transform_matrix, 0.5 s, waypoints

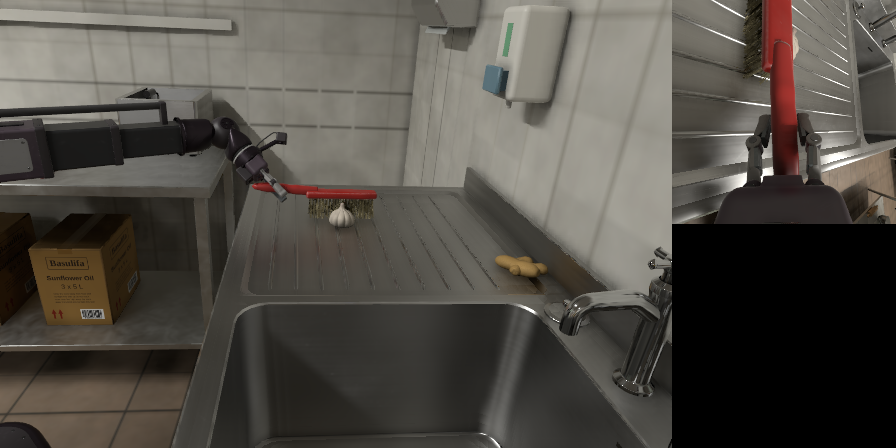R 744 -351 61, 19 -77 -60, -53 -60 60, 29. Camera 70 -1071 420, 71 58 -40, 65 -76 4
matrix: 0.824 -0.535 0.186 0.744 -0.212 -0.596 -0.774 -0.351 0.525 0.599 -0.605 0.061; gripper: 0.029

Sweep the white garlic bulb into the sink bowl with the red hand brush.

matrix: 0.821 -0.540 0.187 0.663 -0.211 -0.591 -0.779 -0.431 0.531 0.600 -0.599 0.062; gripper: 0.000
